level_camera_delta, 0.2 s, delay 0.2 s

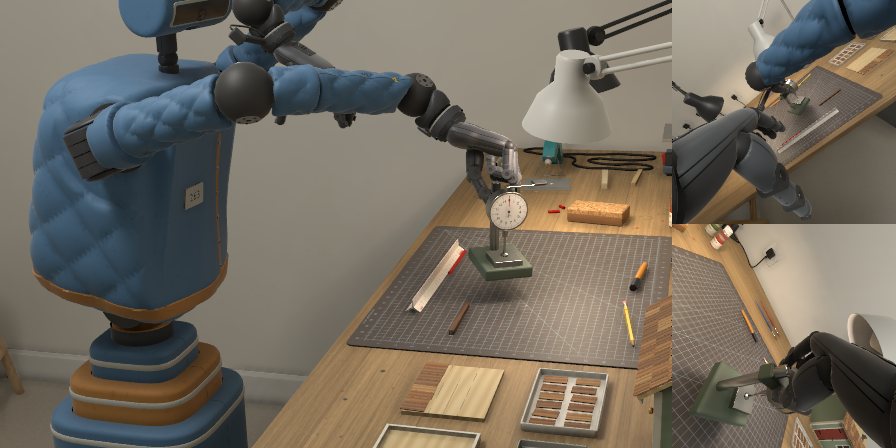R 244 503 1749, 13 90 -41, 98 -17 -7, 6, tips 16 30 123, 25 61 125, 6 45 64, -14 43 56. L -59 389 1912, 0 100 0, -95 0 31, 96, tips 17 13 122, 29 -106 123, 6 -107 125, -18 -107 121. Camera 668, -1 29 96, 100 5 0

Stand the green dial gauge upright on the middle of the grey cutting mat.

R530518535501474500494t507532486i497471485m500500500r500500500 L500500500500500500500
